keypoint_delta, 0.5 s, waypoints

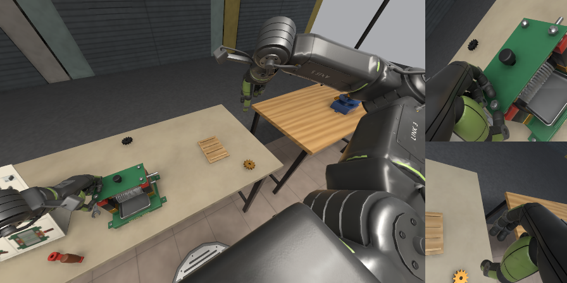R 111 266 423, -1 100 1, 12 -1 99, 38, tips 15 21 124, 23 74 125, 6 73 125, -10 40 66, -21 39 59. L -377 467 182, 0 100 -1, 9 -1 -100, 12, tips 17 -28 107, 17 -66 108, 7 -44 73, -10 -39 64, -22 -40 57. Base. Head -28 47. Camera 1422, 0 73 68, 100 0 0

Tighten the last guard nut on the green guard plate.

R500500500500500505499500496t500500500i500500500m500501500r500500500l500500500 L500500498520500520478499482t500500500i501499500m500500500r500499502l501501503 B500500500
